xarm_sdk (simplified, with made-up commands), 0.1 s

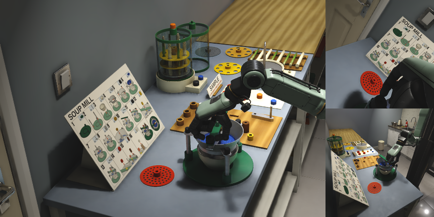R 526 231 170, 2 1 -100, 95 30 2, 15, tips 23 32 129, 23 80 131, 8 52 89, -14 48 79. Base. Camera -66 1457 1059, 46 -74 -49, -87 -50 -6
arm.set_servo_cartesian([526.1, 231.2, 169.6, 178.7, 0.0, 107.8])
arm.set_gripper_position(108)
arm.move_thumb(22.7, 32.5, 128.8)
arm.move_index(23.4, 80.3, 130.9)
arm.move_middle(8.3, 52.2, 88.5)
arm.move_ring(-13.7, 48.5, 78.6)
base.move(0.0, 0.0, 0.0)

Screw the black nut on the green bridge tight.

arm.set_servo_cartesian([527.2, 232.2, 169.5, 178.5, -0.2, 121.3])
arm.set_gripper_position(111)
arm.move_index(23.4, 80.4, 131.0)
arm.move_middle(8.3, 52.3, 88.9)
arm.move_ring(-13.7, 48.6, 79.0)
base.move(-0.1, 0.0, 0.0)
